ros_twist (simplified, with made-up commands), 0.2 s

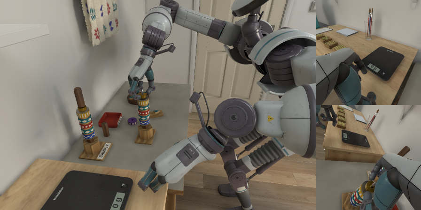R 622 177 222, -7 4 -100, 66 75 -1, 21, tips 25 29 134, 26 87 136, 9 54 88. L 544 557 184, 37 -33 -87, -66 -75 1, 36, tips 23 -19 141, 23 -97 143, 8 -54 93. Camera 516 907 605, 5 -86 -50, -100 -5 -2

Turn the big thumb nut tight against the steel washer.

right_twist: {linear: {x: 0.003, y: -0.002, z: -0.002}, angular: {x: 0.02, y: 0.01, z: 1.21}}
right_gripper: {position: 0.021}
right_thumb: {thumb_x: 0.000, thumb_y: 0.000, thumb_z: 0.000}
right_index: {index_x: 0.000, index_y: 0.000, index_z: 0.000}
right_middle: {middle_x: 0.000, middle_y: -0.001, middle_z: 0.007}
left_twist: {linear: {x: 0.001, y: -0.001, z: 0.000}, angular: {x: 0.00, y: 0.00, z: 0.00}}
left_gripper: {position: 0.036}
left_thumb: {thumb_x: 0.000, thumb_y: 0.000, thumb_z: 0.000}
left_index: {index_x: 0.000, index_y: 0.000, index_z: 0.000}
left_middle: {middle_x: 0.000, middle_y: 0.000, middle_z: 0.000}
